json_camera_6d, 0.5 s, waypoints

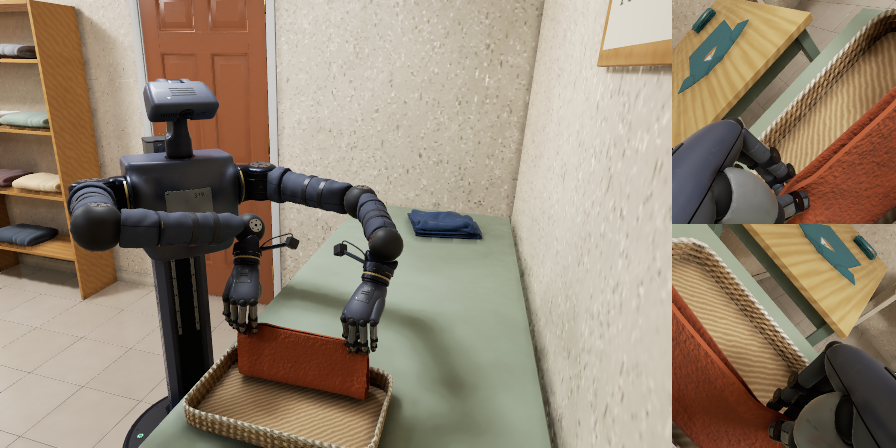R -188 229 1014, -2 95 32, 1 32 -95, 2, tips 11 35 125, 22 52 126, 1 52 127, -13 47 122, -28 49 110. L 40 254 949, -1 95 32, 50 -28 82, 1, tips 22 -34 125, 23 -53 126, 7 -48 126, -13 -47 122, -27 -49 109. Base. Camera 691, 2 -94 -33
{"right": {"position": [-0.188, 0.229, 1.014], "rotation": [1.000, 0.013, 0.016, 0.011, 0.322, -0.947], "gripper": 0.002, "thumb": [0.011, 0.035, 0.125], "index": [0.022, 0.052, 0.126], "middle": [0.001, 0.052, 0.127], "ring": [-0.013, 0.047, 0.122], "little": [-0.028, 0.049, 0.110]}, "left": {"position": [0.040, 0.254, 0.949], "rotation": [-0.869, -0.167, 0.466, 0.495, -0.279, 0.823], "gripper": 0.001, "thumb": [0.022, -0.034, 0.125], "index": [0.023, -0.053, 0.126], "middle": [0.007, -0.048, 0.126], "ring": [-0.013, -0.047, 0.122], "little": [-0.027, -0.049, 0.109]}, "base": [0.000, 0.000, 0.000]}

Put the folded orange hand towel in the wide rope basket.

{"right": {"position": [-0.205, 0.315, 0.987], "rotation": [1.000, 0.016, 0.018, 0.013, 0.264, -0.965], "gripper": 0.000, "thumb": [0.018, 0.069, 0.110], "index": [0.019, 0.033, 0.117], "middle": [0.005, 0.040, 0.120], "ring": [-0.013, 0.048, 0.122], "little": [-0.028, 0.049, 0.110]}, "left": {"position": [0.022, 0.341, 0.921], "rotation": [-0.869, -0.108, 0.483, 0.494, -0.226, 0.840], "gripper": 0.000, "thumb": [0.019, -0.068, 0.110], "index": [0.019, -0.033, 0.117], "middle": [0.005, -0.038, 0.121], "ring": [-0.013, -0.048, 0.122], "little": [-0.027, -0.049, 0.109]}, "base": [0.000, 0.000, 0.000]}
